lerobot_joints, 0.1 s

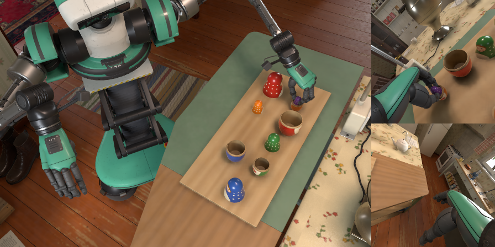R joints 95 44 -47 104 -120 103 -136, 577 -187 1036, 0 0 -100, 100 0 0, 96, tips 15 -12 123, 21 106 124, 4 106 125, -13 107 122, -28 104 102. L joints 64 110 -62 107 76 -40 34, 468 574 846, 5 4 -100, -92 -38 -6, 13, tips 15 -33 124, 23 -61 125, 6 -61 124, -10 -43 56, -22 -42 51. Torso joints 146. Camera 1080 -20 1774, -58 16 -80, 35 93 -7
{"right_j1.pos": 94.9, "right_j2.pos": 43.8, "right_j3.pos": -46.6, "right_j4.pos": 104.0, "right_j5.pos": -120.0, "right_j6.pos": 103.1, "right_j7.pos": -136.0, "right_grip.pos": 100, "right_thumb_x.pos": 14.9, "right_thumb_y.pos": -12.0, "right_thumb_z.pos": 123.1, "right_index_x.pos": 21.1, "right_index_y.pos": 105.6, "right_index_z.pos": 124.2, "right_middle_x.pos": 3.9, "right_middle_y.pos": 106.3, "right_middle_z.pos": 125.3, "right_ring_x.pos": -12.5, "right_ring_y.pos": 106.7, "right_ring_z.pos": 121.6, "right_little_x.pos": -28.1, "right_little_y.pos": 104.3, "right_little_z.pos": 102.2, "left_j1.pos": 63.9, "left_j2.pos": 109.7, "left_j3.pos": -62.1, "left_j4.pos": 106.5, "left_j5.pos": 76.2, "left_j6.pos": -39.6, "left_j7.pos": 34.5, "left_grip.pos": 14, "left_thumb_x.pos": 15.2, "left_thumb_y.pos": -32.6, "left_thumb_z.pos": 124.3, "left_index_x.pos": 23.1, "left_index_y.pos": -60.7, "left_index_z.pos": 125.4, "left_middle_x.pos": 5.6, "left_middle_y.pos": -60.5, "left_middle_z.pos": 124.4, "left_ring_x.pos": -10.0, "left_ring_y.pos": -42.8, "left_ring_z.pos": 56.0, "left_little_x.pos": -21.9, "left_little_y.pos": -41.9, "left_little_z.pos": 50.9, "t1.pos": 146.1}

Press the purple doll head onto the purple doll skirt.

{"right_j1.pos": 94.9, "right_j2.pos": 43.8, "right_j3.pos": -46.5, "right_j4.pos": 104.1, "right_j5.pos": -120.0, "right_j6.pos": 103.1, "right_j7.pos": -136.0, "right_grip.pos": 100, "right_thumb_x.pos": 14.9, "right_thumb_y.pos": -12.0, "right_thumb_z.pos": 123.1, "right_index_x.pos": 21.1, "right_index_y.pos": 105.6, "right_index_z.pos": 124.3, "right_middle_x.pos": 3.9, "right_middle_y.pos": 106.3, "right_middle_z.pos": 125.3, "right_ring_x.pos": -12.6, "right_ring_y.pos": 106.7, "right_ring_z.pos": 121.6, "right_little_x.pos": -28.2, "right_little_y.pos": 104.3, "right_little_z.pos": 102.2, "left_j1.pos": 63.9, "left_j2.pos": 109.8, "left_j3.pos": -62.2, "left_j4.pos": 106.7, "left_j5.pos": 76.0, "left_j6.pos": -39.5, "left_j7.pos": 34.7, "left_grip.pos": 0, "left_thumb_x.pos": 14.7, "left_thumb_y.pos": -32.0, "left_thumb_z.pos": 124.3, "left_index_x.pos": 23.1, "left_index_y.pos": -60.7, "left_index_z.pos": 125.4, "left_middle_x.pos": 5.6, "left_middle_y.pos": -60.5, "left_middle_z.pos": 124.4, "left_ring_x.pos": -10.0, "left_ring_y.pos": -43.0, "left_ring_z.pos": 55.8, "left_little_x.pos": -21.6, "left_little_y.pos": -42.0, "left_little_z.pos": 51.0, "t1.pos": 146.1}
